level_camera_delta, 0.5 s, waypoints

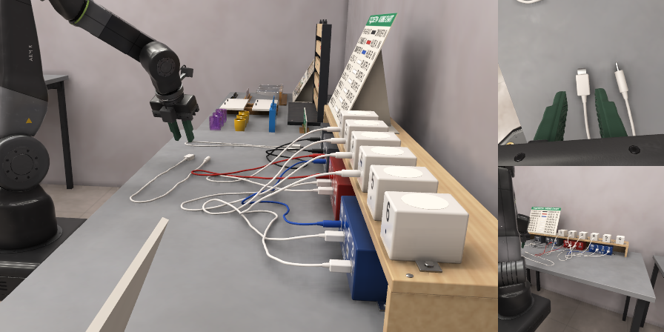R -169 292 1254, 17 89 42, 92 0 -38, 29. Base. Camera 362, 0 28 96, 100 -1 0

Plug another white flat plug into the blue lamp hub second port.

R509554515500499500500
